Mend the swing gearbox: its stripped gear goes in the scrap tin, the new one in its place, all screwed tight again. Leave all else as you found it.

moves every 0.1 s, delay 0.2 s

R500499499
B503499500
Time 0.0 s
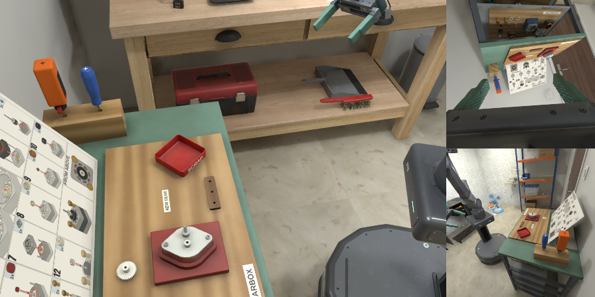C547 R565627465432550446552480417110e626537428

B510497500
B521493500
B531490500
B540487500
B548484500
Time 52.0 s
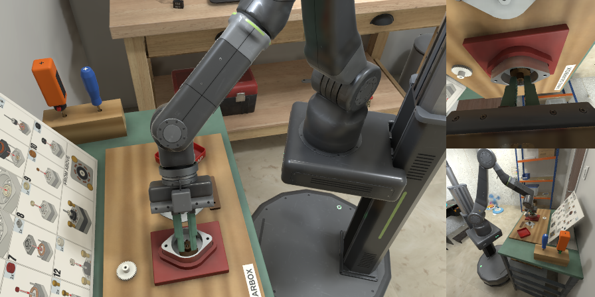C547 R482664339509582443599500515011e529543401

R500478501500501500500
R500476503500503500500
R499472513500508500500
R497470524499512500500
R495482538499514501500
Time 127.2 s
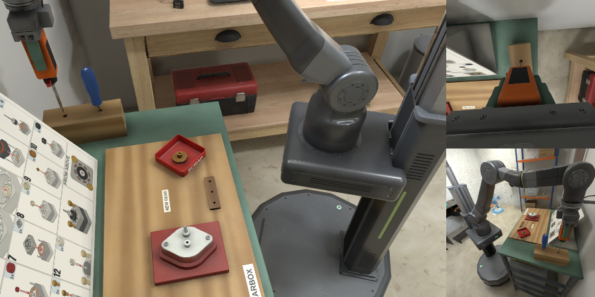C547 R400623428495600498478501598042e496559425

R501522501
R502525501
R502526500
R501522500
R501516501500500500530
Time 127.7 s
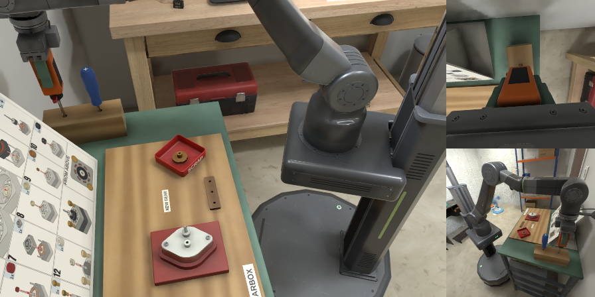C547 R400635428495600498478501598042e495560425

R501507501
hold
hold
hold
hold
hold
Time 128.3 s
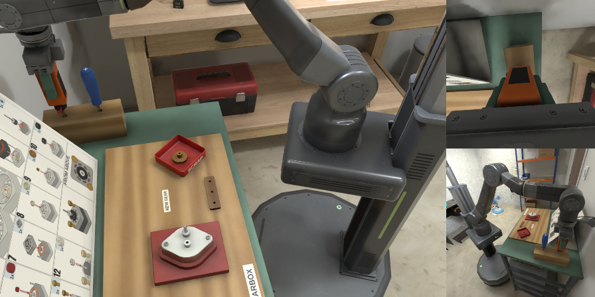C547 R400642428495600498478501598042e493562425

R502499500
hold
hold
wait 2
R507490502
R513480503
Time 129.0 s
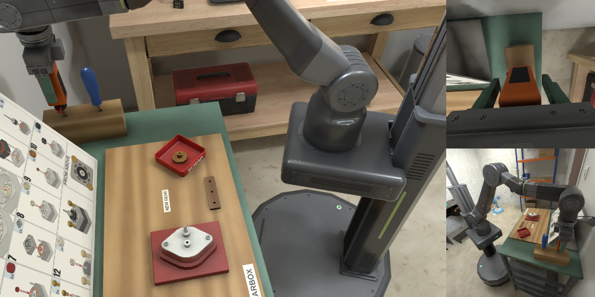C547 R400642428495600498478501598072e493561425

R519472504
R522469505500500500538
R528469507
R533472508
R538474508
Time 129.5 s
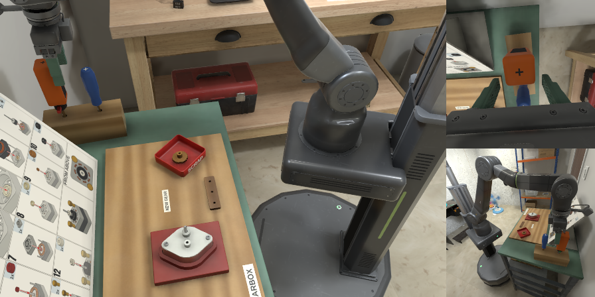C547 R409629430495600498478500598072e501554426

R540476508
R539478508
R536480508
R529484507
R520489505
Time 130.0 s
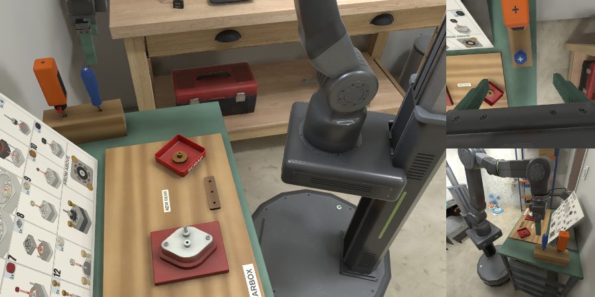C547 R429616434495600498478500598110e521541429

R510494502
hold
hold
hold
hold
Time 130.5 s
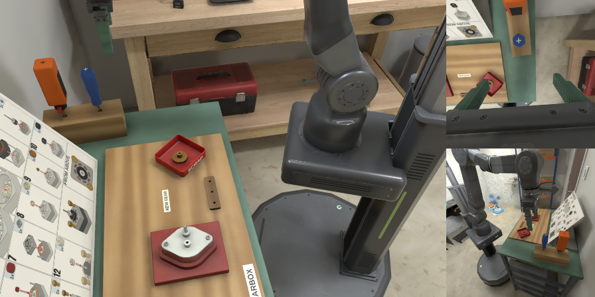C547 R436612436495600498478501598110e530537430

hold
hold
hold
hold
hold
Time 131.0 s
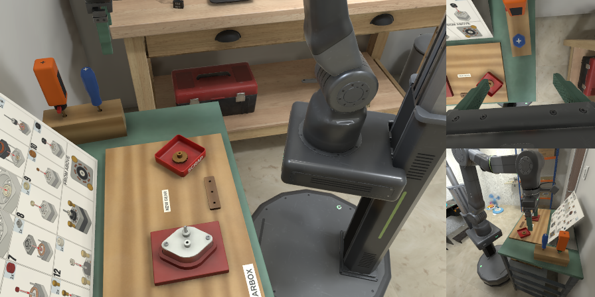C547 R436612436495600498478501598110e530537430

hold
hold
hold
hold
hold
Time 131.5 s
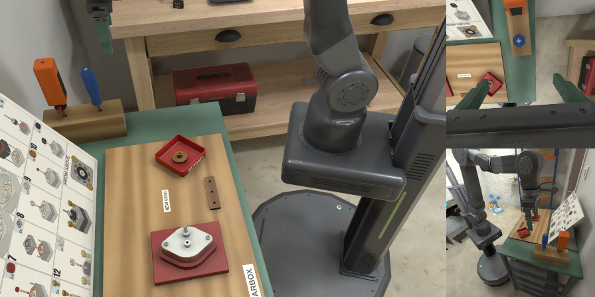C547 R436612436495600498478501598110e530537430

done
